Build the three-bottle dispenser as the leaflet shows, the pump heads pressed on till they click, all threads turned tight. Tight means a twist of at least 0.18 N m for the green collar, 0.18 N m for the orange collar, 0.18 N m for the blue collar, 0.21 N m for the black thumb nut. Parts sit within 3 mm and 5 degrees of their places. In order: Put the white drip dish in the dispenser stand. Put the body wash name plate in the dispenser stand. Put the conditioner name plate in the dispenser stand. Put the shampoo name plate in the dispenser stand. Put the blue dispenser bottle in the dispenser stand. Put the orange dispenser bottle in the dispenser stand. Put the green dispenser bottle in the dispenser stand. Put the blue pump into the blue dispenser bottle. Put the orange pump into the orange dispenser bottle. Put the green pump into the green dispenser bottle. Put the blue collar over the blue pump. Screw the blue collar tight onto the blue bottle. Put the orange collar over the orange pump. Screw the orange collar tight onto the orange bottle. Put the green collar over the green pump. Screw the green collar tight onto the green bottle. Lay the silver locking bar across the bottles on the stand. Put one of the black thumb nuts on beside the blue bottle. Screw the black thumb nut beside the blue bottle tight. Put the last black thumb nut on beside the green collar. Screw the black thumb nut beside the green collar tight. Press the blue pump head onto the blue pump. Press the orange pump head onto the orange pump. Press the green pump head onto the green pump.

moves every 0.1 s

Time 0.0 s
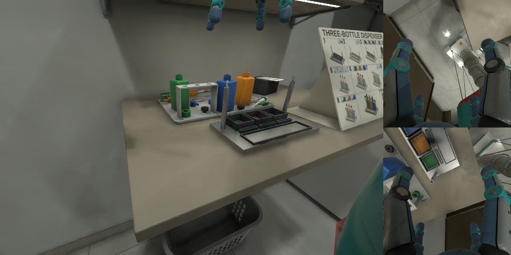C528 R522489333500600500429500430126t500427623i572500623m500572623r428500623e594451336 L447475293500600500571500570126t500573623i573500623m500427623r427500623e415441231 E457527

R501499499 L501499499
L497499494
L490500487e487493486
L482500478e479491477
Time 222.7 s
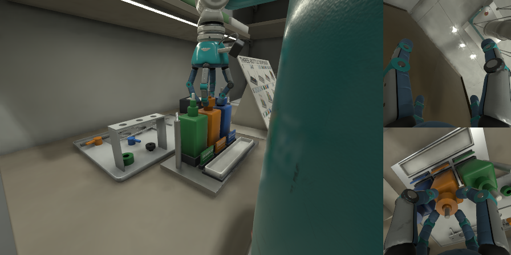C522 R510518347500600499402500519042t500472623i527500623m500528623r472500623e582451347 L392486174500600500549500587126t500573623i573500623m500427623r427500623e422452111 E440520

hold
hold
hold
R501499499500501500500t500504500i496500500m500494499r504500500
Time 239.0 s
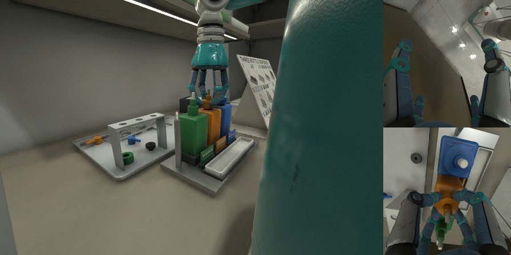C522 R510520346500600499525499403028t500480623i521500623m500521623r479500623e581449347 L392486174500600500549500587126t500573623i573500623m500427623r427500623e422452111 E440520

R500499500500555500500e501503502
R500499500500555500500
R500499500500498500500
R501499499
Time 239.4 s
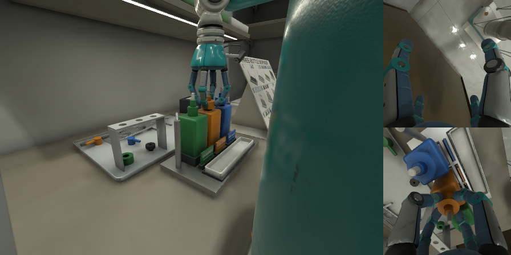C522 R510520347500600499477499403029t500481623i521500623m500523623r480500623e581450347 L392486174500600500549500587126t500573623i573500623m500427623r427500623e422452111 E440520

hold
Rt500510495m500479490
hold
hold
R501499500500506500500i482501492m500480491r517501492
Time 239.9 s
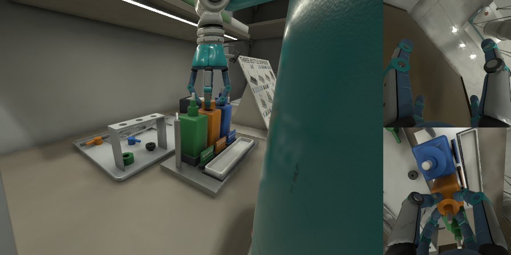C522 R510520347500600499487499401028t500481622i521500623m500523623r480500623e581450347 L392486174500600500549500587126t500573623i573500623m500427623r427500623e422452111 E440520

R501499500500514500500
R500499500500513500500i482501492r517501492
R500499500500506500500i482502492r517502492
Ri482502492r517502492
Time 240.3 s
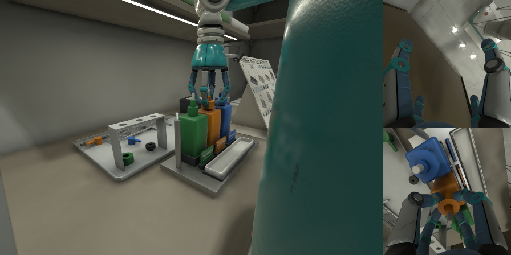C522 R510520347500600499472499404029t500481622i521500623m500524623r480500623e581450347 L392486174500600500549500587126t500573623i573500623m500427623r427500623e422452111 E440520

Ri482502492r517502492
Ri482502492r517502492
R501499499500503500500i482502492r517502492
R501499499500507500500i482503492r517503492
R500499500500507500500i482503492r517503492
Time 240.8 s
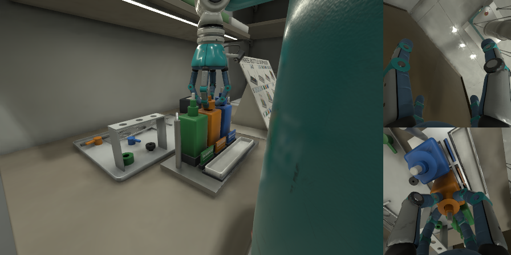C522 R510520347500600499468499405029t500481622i521500623m500524623r480500623e582450347 L392486174500600500549500587126t500573623i573500623m500427623r427500623e422452111 E440520

Ri482503492r517503492
Rt500509496i482503492r517503492
Ri482503492r517503492
Ri482504491m501479490r516504492
Ri482504492m501479490r516504492
Ri482504492m501479490r516504492
R500500499i482504492m501479490r516504492
Ri482504492m501479490r516504492
Ri482504492m501479490r516504492
Ri482504492m501479490r516504492
Ri482504492m501479490r516504492
Rt500506497i488503495m501486494r511503495
Rt500501499i497501499m500496499r503501499
Rt500499500i501500500m500501500r499500500
Rt500498500i502500500m500502500r498500500
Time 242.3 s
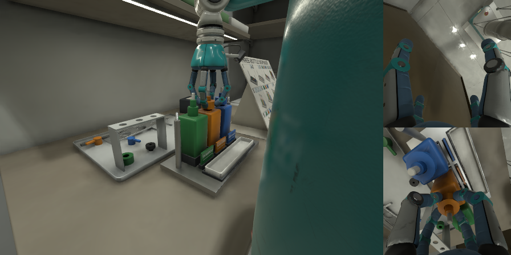C522 R510520347500600499466499406032t500480623i523500623m500525624r478500623e581450347 L392486174500600500549500587126t500573623i573500623m500427623r427500623e422452111 E440520

Rt500497500i503500500m500503500r497500500
Rt500496500i503500500m500503500r497500500
Ri503500500r497500500
Ri501500500m500500499
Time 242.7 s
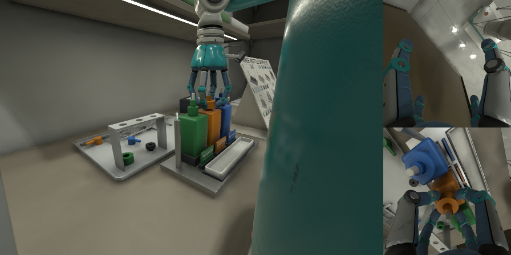C522 R510520346500600499465499406039t500476623i526500623m500528624r475500623e581450347 L392486174500600500549500587126t500573623i573500623m500427623r427500623e422452111 E440520

Rm500499500
hold
R501495500
R501486500
R500476500500501501500
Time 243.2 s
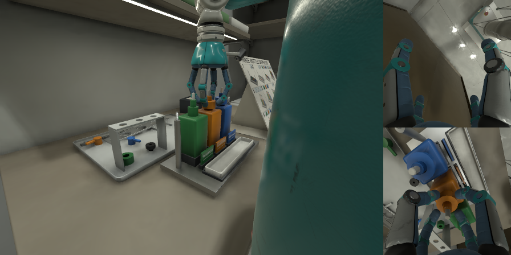C522 R510518346500600499465499406038t500476623i526500623m500527624r475500623e582449347 L392486174500600500549500587126t500573623i573500623m500427623r427500623e422452111 E440520

R497466499497503503500t500499500
R493465500493507506500i501500500r499500500
R487479501486514511500t500498500
R480496502480519515500
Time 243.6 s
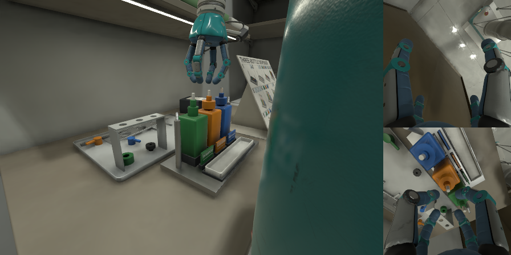C522 R507506346490599488455485412039t500475623i526500623m500527624r474500623e584448345 L392486174500600500549500587126t500573623i573500623m500427623r427500623e422452111 E440520

R475509504478521515500
R470515506477522514500
R463518507476521512500
R457519510477518509500
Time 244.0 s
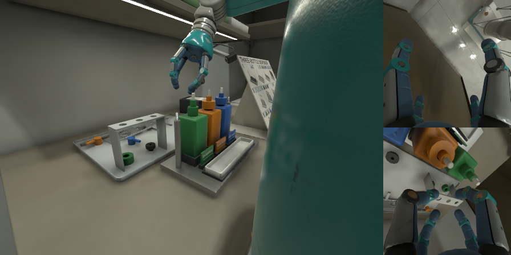C522 R493511348464585462437448442040t500474623i527500623m500527624r474500623e581451348 L392486174500600500549500587126t500573623i573500623m500427623r427500623e422452111 E440520

R453518511479514504500
R451516512481511498500
R450514511483507493500
R450514509484505488500
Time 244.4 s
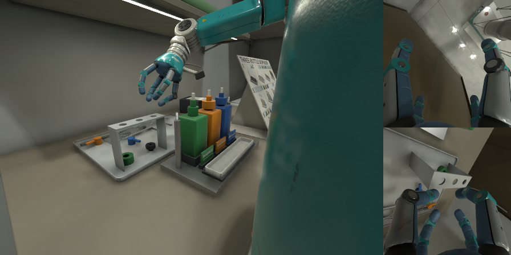C522 R471518352458573445428437471040t500474623i527500623m500527624r474500623e561463359 L392486174500600500549500587126t500573623i573500623m500427623r427500623e422452111 E440520

R452517506484504481500
R458522500485503475500
R471526491487504470500
R484528484489505469500
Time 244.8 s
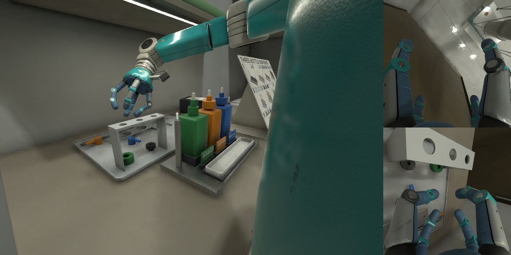C522 R454528351481570431408463487040t500474623i527500623m500527624r474500623e531475361 L392486174500600500549500587126t500573623i573500623m500427623r427500623e422452111 E440520

R495527481491505471500
R501525480493504474500
R503520483495504479500
R503514488496503486500
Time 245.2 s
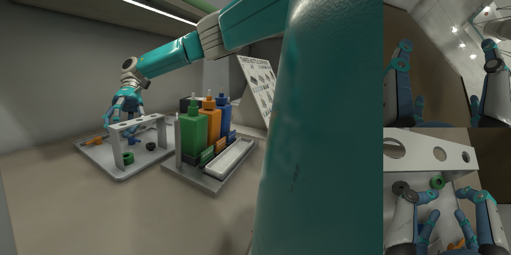C522 R454539343504566425400501495040t500474623i527500623m500527624r474500623e517482356 L392486174500600500549500587126t500573623i573500623m500427623r427500623e422452111 E440520

R503506494498501494500
hold
hold
hold
R500499500500500500500t500497501i496500500m500503500r503500501
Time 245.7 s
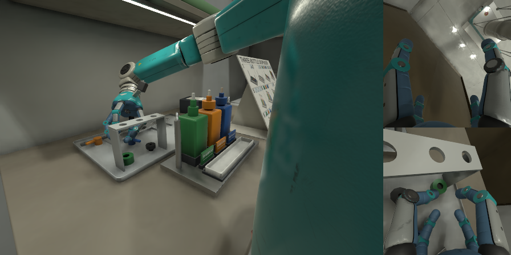C522 R455541341507564424400506496040t500474623i527500623m500527624r474500623e515483356 L392486174500600500549500587126t500573623i573500623m500427623r427500623e422452111 E440520

Rr504500500
Ri497500500r507500497
Rr507500498
Rr507500497
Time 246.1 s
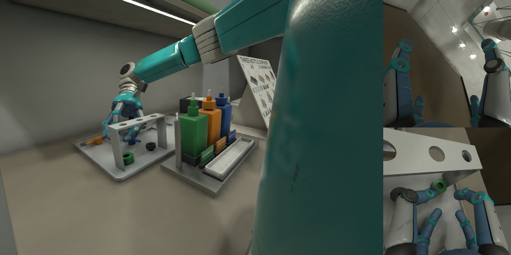C522 R454541341507564424400506496046t500471624i523500623m500530624r480500621e515484356 L392486174500600500549500587126t500573623i573500623m500427623r427500623e422452111 E440520

Rr507500497
Rr507500497
Rr507500497
Rr507500496
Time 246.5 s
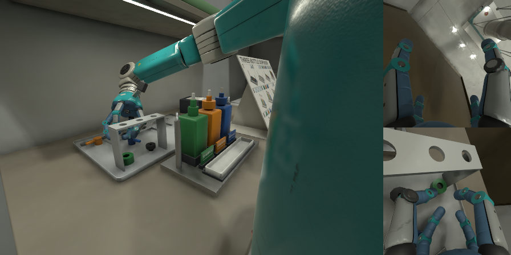C522 R454541341507564424400506496046t500471624i523500623m500530624r487500618e515484356 L392486174500600500549500587126t500573623i573500623m500427623r427500623e422452111 E440520

Rr507500496
Rr506500496
Rr506500496
Rr503500500
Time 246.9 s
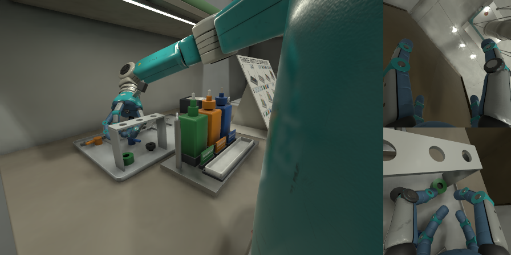C522 R454541341507564424400506496046t500471624i523500623m500530624r495500614e515484356 L392486174500600500549500587126t500573623i573500623m500427623r427500623e422452111 E440520

Rr506500496
Rr506500495
Rr506500495
Rr505500495
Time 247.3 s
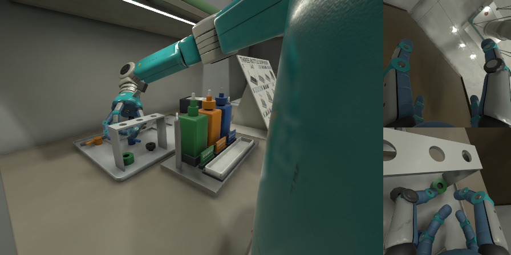C522 R454541341507564424400506496046t500471624i523500623m500530624r501500610e515484356 L392486174500600500549500587126t500573623i573500623m500427623r427500623e422452111 E440520

Rr505500495
Rr505500495
Rr505500495
Rr505500495
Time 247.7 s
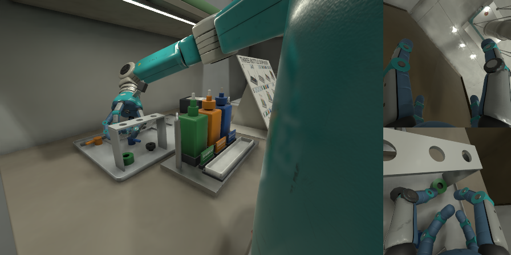C522 R454541341507564424400506496046t500471624i523500623m500530624r506500604e515484356 L392486174500600500549500587126t500573623i573500623m500427623r427500623e422452111 E440520

Rr505500495
Rr504500494
Rr504500494
Rr504500494
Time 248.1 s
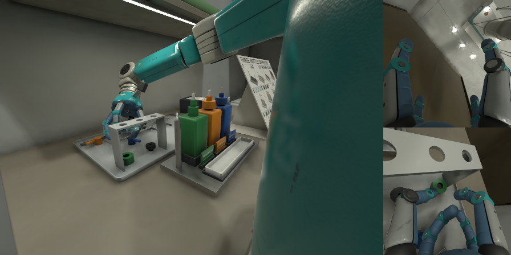C522 R454541341507564424400506496046t500471624i523500623m500530624r511500598e515484356 L392486174500600500549500587126t500573623i573500623m500427623r427500623e422452111 E440520

Rt500505499m500494499r489500512
Ri496500498m500494498r466500526
Rt500509497i489500496m500487496r471500524
Rt500501500i498500500m500498500r475500515
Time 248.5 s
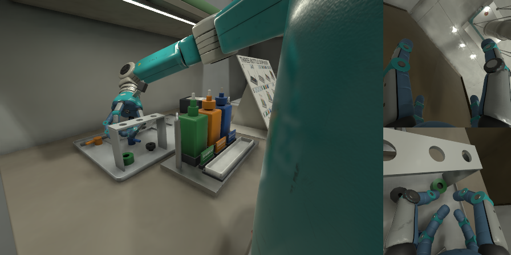C522 R454541341507564424400506496034t500476622i520500622m500524622r490500618e515484356 L392486174500600500549500587126t500573623i573500623m500427623r427500623e422452111 E440520

Rt500500501i504500502r486500506
Rm500503502
hold
Rt500494500i501500500m500506500r504500500
